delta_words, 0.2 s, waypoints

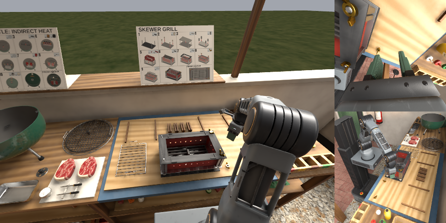R 349 542 464, -1 100 0, 71 0 71, 40. Base. Camera 718, 0 63 77, 100 0 0

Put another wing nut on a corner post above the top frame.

R right 51 down 23 near 20 ccw 6
